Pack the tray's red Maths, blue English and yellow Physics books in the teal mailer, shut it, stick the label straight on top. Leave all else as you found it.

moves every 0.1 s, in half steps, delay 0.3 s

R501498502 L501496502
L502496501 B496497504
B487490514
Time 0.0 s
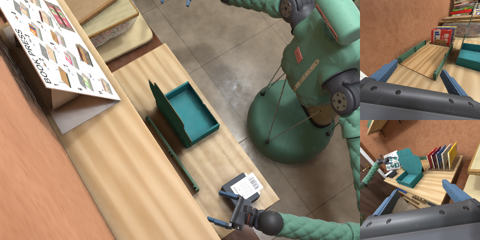C569 R485889536477526406405516527110e559979619 L523900315409526533540531586110e689934296

B475480526
L508490508 B465472537
B460467543
B459466543
B460467543
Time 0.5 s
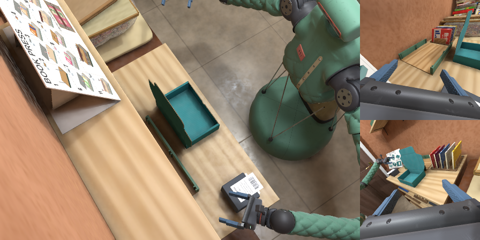C569 R488889533484527405403516520110e556979622 L543900316407526526534531589110e710934309

B469475534
B479483523
B491493509
hold
hold
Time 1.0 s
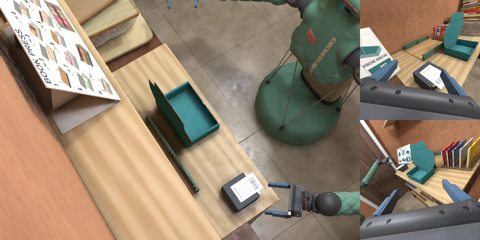C569 R494889531497526404402516508110e549979627 L576900323405526514522531592110e740935334

hold
hold
hold
hold
hold
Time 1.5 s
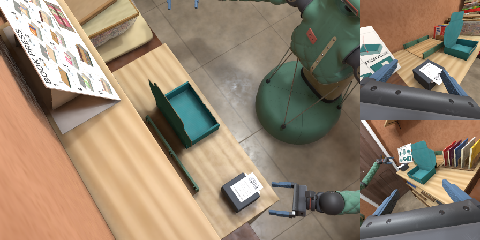C569 R494889530497527404401516507110e549979627 L578900323404526514522531593110e744935338

hold
hold
R504486499501498498500
R507470496504496495490
R512448487508492488500
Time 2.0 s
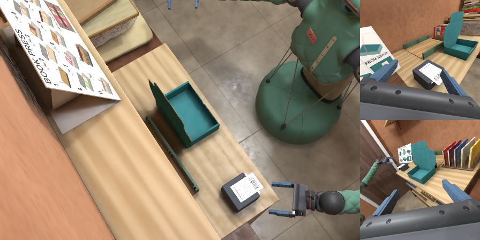C569 R494889530497526404401516507110e549979627 L578900323404526514522531593110e744934338

R516430480511488482480
R518420472512486478500
R518416464513486475490e427394503
R514424456511488474500e436396499
R509434453509490475500e453386518
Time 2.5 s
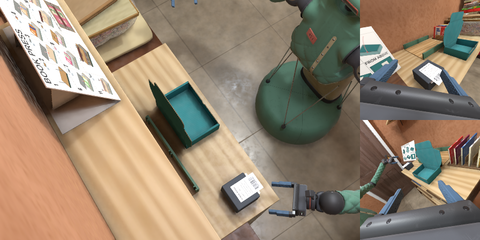C569 R496877527507532406403525501090e540966631 L578900323404526514522531593110e744934338

R504440449507494475490e462388518
R498450448507496475500e451438466
R495460443506496477500e439484413
R488464430509498475490e436490395
R484462417511500474500
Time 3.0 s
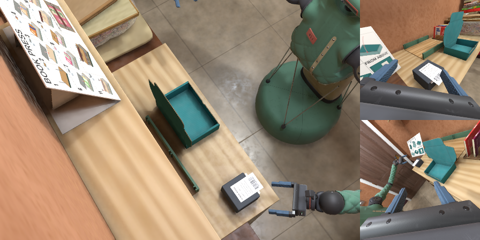C569 R499858512526538411413550497070e522933632 L578900323404526513522531593110e744934338

R480462407513502475491
R476470406517504476500
R470476405519506478492
R464482405518508480500
R460490406519510483494
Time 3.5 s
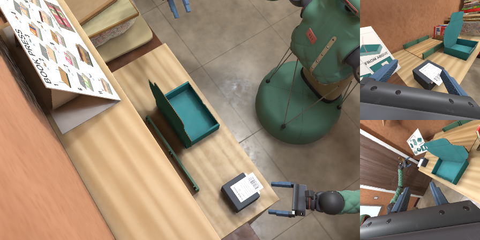C569 R494850492535541416426567503051e509927611 L577900323404526514522531593110e744934338

R459494410521512485500
R457498409520512489500
R452504412521514491500e481462412
R449510415522516494500e485462413
R444514416524518496500
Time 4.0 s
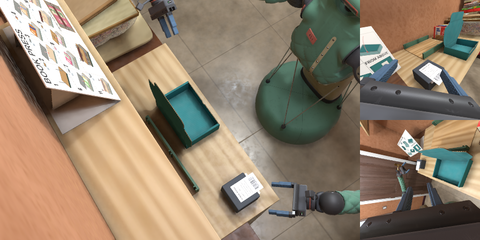C569 R484847466536551422440577522037e499914586 L578900323404526514522531593110e744934338

R442520418525520501500
R438526418524520504500
R435532422525520507500
R432536425525522509500
R429542433525522515500
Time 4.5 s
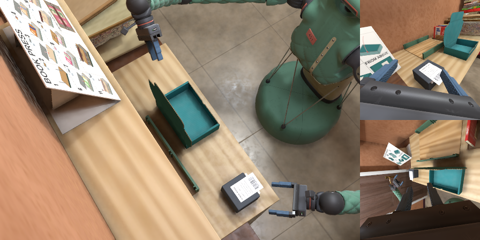C569 R469850442528566430448572547037e495901565 L578900323404526514522531593110e745934338

R427548440524522519500
R427550449521520520500
R427554455520518524500
R426560461519518528500
R424564467518516532500
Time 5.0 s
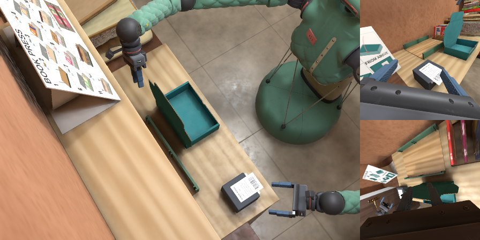C569 R448863420505584446453550573037e496886543 L578900323404526514522531593110e745934338

R423568477516512533500
R423570485515508535500
R425572494513504537500
R428574497510500538500
R435570503507498535500
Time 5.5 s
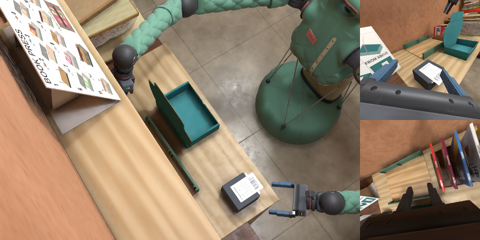C569 R430878412478589460453526584037e497883535 L578900323404526514522531593110e745934338

R444564507506496531500
R458552509506494524500
R475530508502496515500
R488516505500498508500
hold
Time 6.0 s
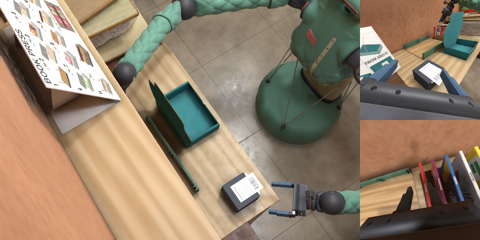C569 R413897411452581467447504585037e497889536 L578900323404526514522531593110e745934338

hold
hold
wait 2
R500494506
hold
hold
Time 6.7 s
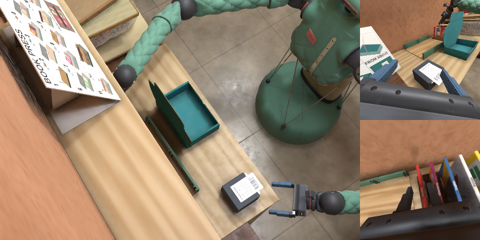C569 R410900411449579466446500584037e497892538 L578900323404526514522531593110e745934338

hold
R501508502
R503520503
R501538502
R502546501499500502500
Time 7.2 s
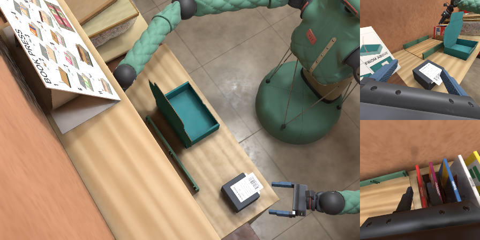C569 R410900412449579466446500584037e496892538 L578900323404526514522531593110e745934338

R502548501
R501538502500500500487
R501524504
R501512504
hold
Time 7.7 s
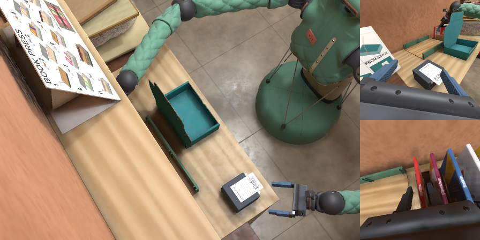C569 R411912411448579467446500584037e496898540 L578900323404526514522531593110e745934338

hold
R501496502500500500483
hold
hold
hold
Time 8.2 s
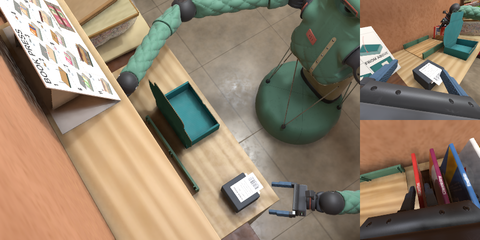C569 R411914412448579467446500584009e496899540 L578900323404526514522531593110e745934338

R501496502500500500495
hold
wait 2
R501484502
R501468502
R501444504
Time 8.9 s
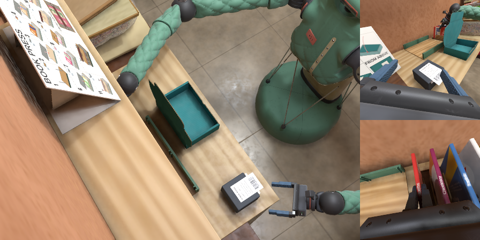C569 R411914412448579467446500584010e496899540 L578900323404526514522531593110e745934338

R503424505
R507404506
R514400510499496502500
R530408521499490504500
R547422532501484504500
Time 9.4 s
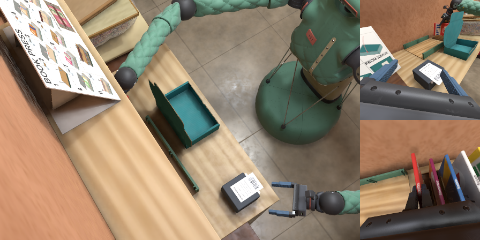C569 R411899412448579467446500584010e496891538 L578900323404526514522531593110e745934338

R562432544500478506500
R574440554500474506500
R576446563502472509500
R576448564504472509500
R574448570504472507500
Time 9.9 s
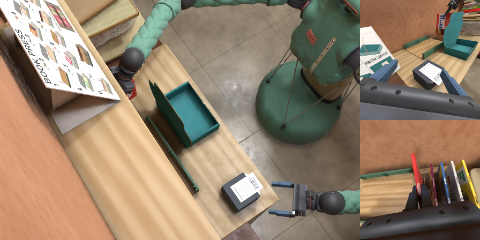C569 R423880419450577460435497576010e496886547 L578900323404526514522531593110e745934338

R573450574504470507500
R568454575506470510500
R570454577506470510500
R570458576506472510500
R570460576506472510500
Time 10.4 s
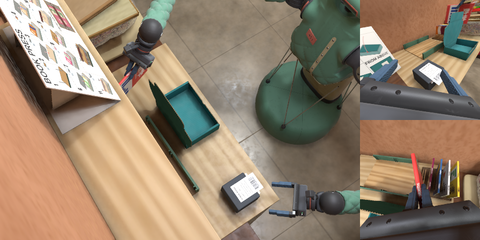C569 R442867437455574450418488556010e495885571 L578900323404526514522531593110e745934338

R573466572506470510500
R574472568506468510500
R576488554506466510500
R578500540504466507500
R576518517504466507500
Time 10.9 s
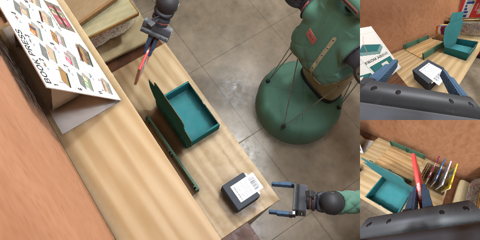C569 R463857458463573442407476529010e500884595 L578900323404526514522531593110e745934338

R574534496504466509500
R565550468502466509500
R558558450502464509500
R551564437500466508500
R542564431500470508500
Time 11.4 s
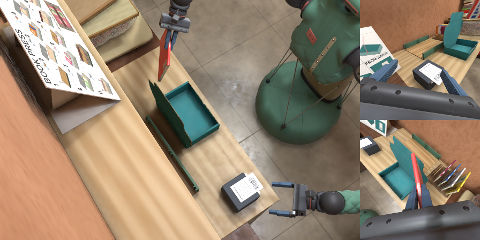C569 R483863460476572435406467498010e502890602 L578900323404526514522531593110e744934338

R536564429500470508500
R535564425497470510500e487540442
R529562427497472510500e489536443
R527560426497474510500e490538439
R526558430498476508500e492540440
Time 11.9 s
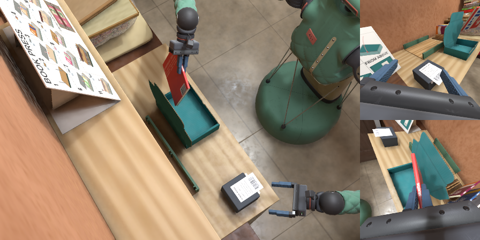C569 R493880442489571431412461473010e499898594 L578900323404526514522531593110e744934338

R521550437498478508500e493534442
R515536452498482506500
R510522470499488504500
R505508489
R502500499
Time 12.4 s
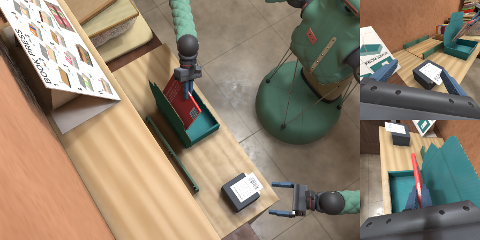C569 R500896423501570428424454454010e497906579 L578900323404526514522531593110e744934338

hold
R499496502499500502500
hold
R501498504
R498508501
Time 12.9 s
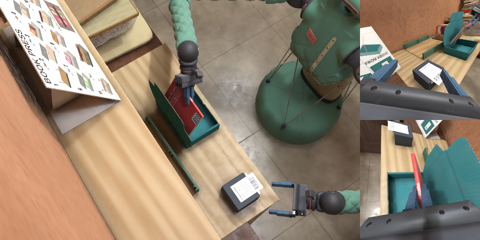C569 R501899420502570428426453452010e496909575 L578900323404526514522531593110e745934338

R492520500
R489542495
R485556494
R487558494
R490552497
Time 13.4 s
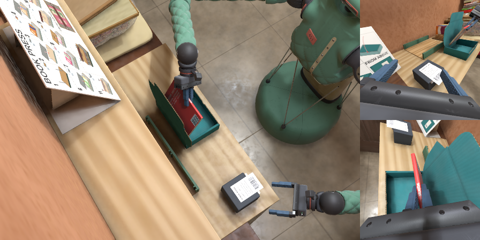C569 R499902419502569428426452452010e496910576 L578900323404526514522531593110e744934338

R494534498
R498520501500498500510
R499508502499498502507
hold
hold
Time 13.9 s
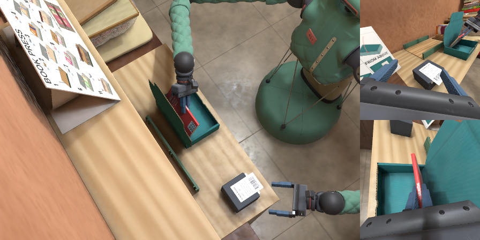C569 R497916417502570428426453452010e498917576 L578900323404526514522531593110e744934338

R499498502498500499525
hold
R499498502
hold
hold
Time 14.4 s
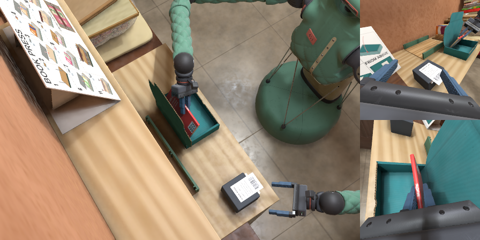C569 R496917417502569428427452452017e498918577 L578900323404526514522531593110e744934338

hold
R501498502500500500515
R503506505
R505514505501500498515
R512528510503500497500
R521538514504500495510
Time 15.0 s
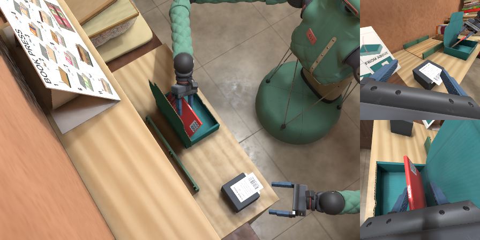C569 R496918417503569428427452452057e498918577 L578900323404526514522531593110e744934338

R522542517507500491500
R520544516508500486500
R517544513511500484500e503514497
R513538512510500486500
R508524508507500491500
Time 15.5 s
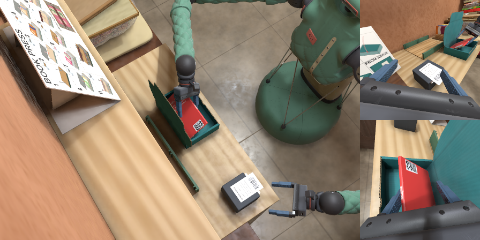C569 R500926419505571430425457450082e499922579 L578900323404526514522531593110e744934338

R505514505504500495500
R503504503501500496500
hold
hold
hold
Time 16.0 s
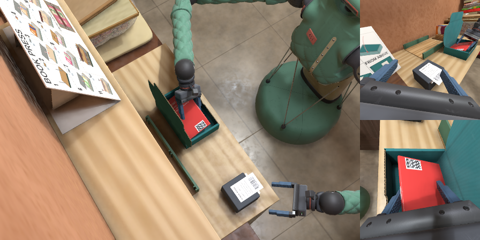C569 R503935421513575435421468448082e500924580 L578900323404526514522531593110e744934338

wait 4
R503488503
R507478506
R510460509
R513444512
R512428516500502500500
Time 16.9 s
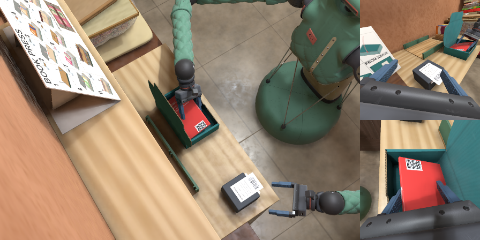C569 R504934421514575435421469448082e500924580 L578900323404526514522531593110e744934338

R508420523500506500497
R491416533499514498500
R470418540497520495491
R449422548495528495500
R433428554493534494494e504466545
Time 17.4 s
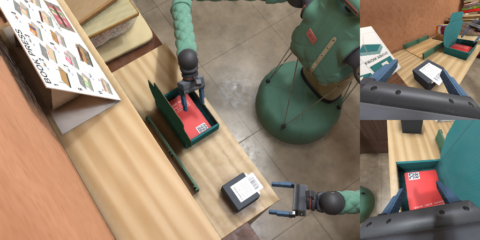C569 R506918425511575435419469450079e498918581 L578900323404526514522531593110e745934338

R427434553494536492500
R422432549496536493493
R415436543496538493500
R411442536496538493493
R408454526496536493500
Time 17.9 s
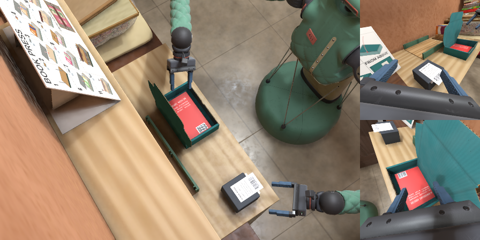C569 R490899438496572430406473477059e499908592 L578900323404526514522531593110e744934338

R404460517493536494494
R400470508494536492500
R400478501496536493494
R398488493496538493500
R400498487496536493496
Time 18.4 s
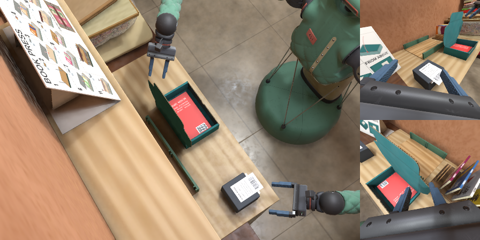C569 R465886445478569432403480511046e499902595 L578900323404526514522531593110e744934338

R399510482496538493500e490494447
R401516481495538495500
R404522480495538495500
R406528478495536495500
R407532476497536495500
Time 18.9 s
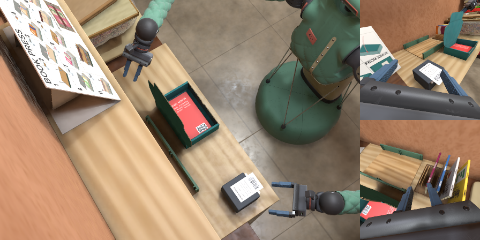C569 R437885441461570440411489545036e497899585 L578900323404526514522531593110e744934338

R406534478497536495500
R410534479495536495500
R414532480495536495500
R434526484497528495500
R454518487499520498500
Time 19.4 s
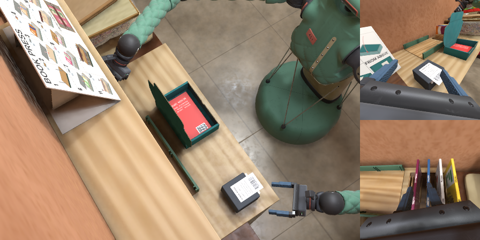C569 R411894435448571453430496572036e495898568 L578900323404526514522531593110e745934338

R474508495500512500500
R490500499
R498498501
hold
hold
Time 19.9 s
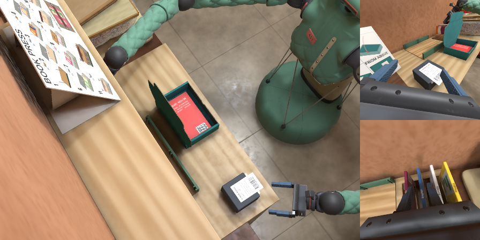C569 R397899432442572463446500584036e495897554 L578900323404526514522531593110e745934338

hold
R503508503498500499500
R503520503
R503536505
R503546503
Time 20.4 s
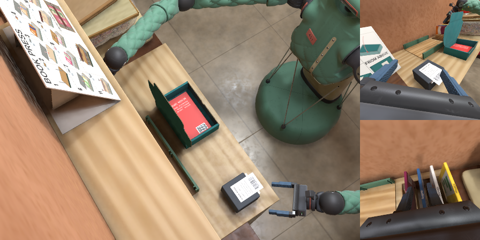C569 R397900431442572462446500584036e495898554 L578900323404526514522531593110e745934338

R503548503
R501540502498500499488
R501524504
R501512504
hold
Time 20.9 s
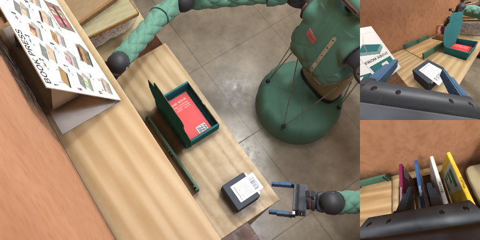C569 R397911431442572462446500584036e495903556 L578900323404526514522531593110e745934338

R501498502
R501498502500500500483
hold
hold
hold
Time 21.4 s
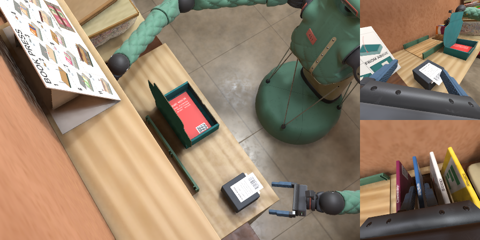C569 R397913431442572462446501584014e495905557 L578900323404526514522531593110e745934338

R501496502500500500495
hold
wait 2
R499484502
R499470502
R501444502
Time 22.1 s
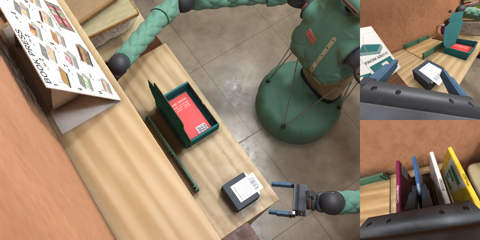C569 R397914432442572462446500584010e495905556 L578900323404526514522531593110e745934338

R505424505
R509408507
R516410511499498502500
R531424523501492502500
R548446536502488501500
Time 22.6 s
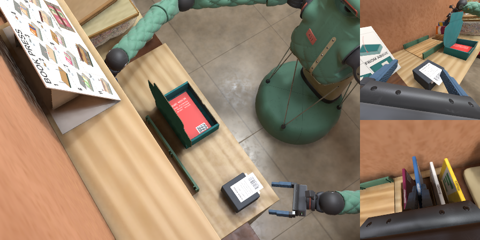C569 R397901432442572462446500584010e495900555 L578900323404526514522531593110e745934338

R565466549503484503500
R580482557503480503500
R584492565505478504500
R587494568505476504500
R589496568507474504500e513510587
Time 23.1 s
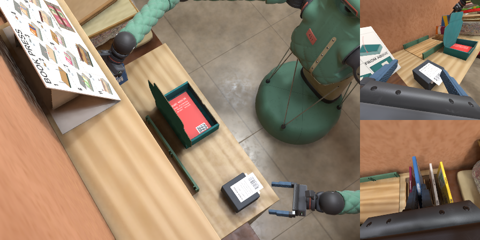C569 R410886440444571458438497578010e495894565 L578900323404526514522531593110e745934338

R588496570507472504500e517506588
R585496567507470504500
R584500565507468506500
R587502561509468507500
R588504556509466507500
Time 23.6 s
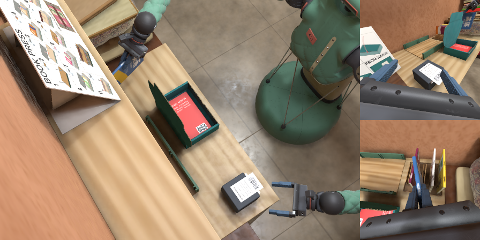C569 R435885459453572449420489559010e499897596 L578900323404526514522531593110e745934338

R587504545507464506500
R587506537504464507500
R584506517504464507500
R584508498504464509500e509502519
R577508476502464509500
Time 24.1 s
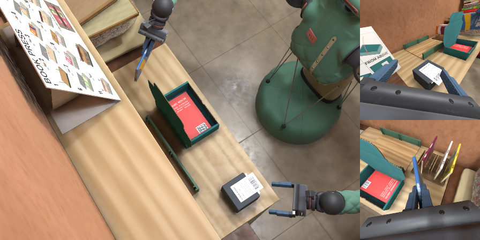C569 R456886471463572441408481534010e505899612 L578900323404526514522531593110e745934338

R572508458500464508500
R566510441497464510500
R561508430495464509500
R554506424495466509500
R552506417495466511500
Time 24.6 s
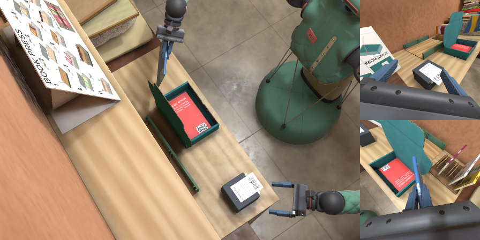C569 R477889465478571433404473502010e507900617 L578900323404526514522531593110e744934338

R548508416495466511500
R546508415495468511500e476518421
R545508411495468511500e478520415
R541508412495468511500e480520407
R535510418493472510500e486522417
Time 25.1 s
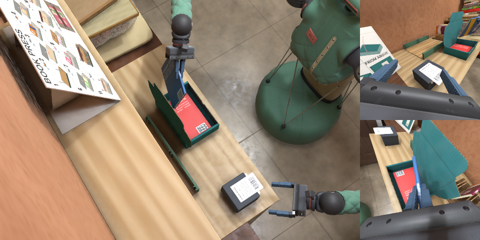C569 R491892443495567426411463473010e502906601 L578900323404526514522531593110e744934338

R526508435493476509500e490520431
R518502459496484505500
R510500480499492504500
hold
R502496501
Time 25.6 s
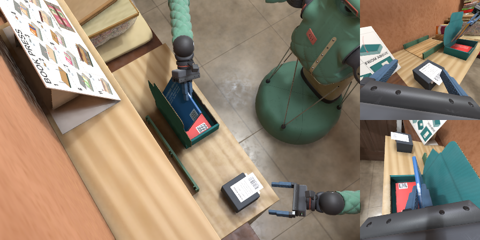C569 R500895421509564423425454453010e497910581 L577900323404526514522531593110e744934338

hold
hold
R498506501
R494520498
R488540497498500499500
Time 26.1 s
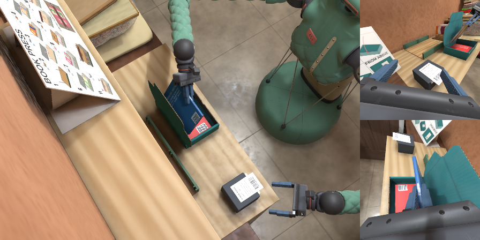C569 R501896419510564424426453452010e497910577 L578900323404526514522531593110e745934338

R485556494
R487558494
R491552495
R494538498
R498526501500500500510
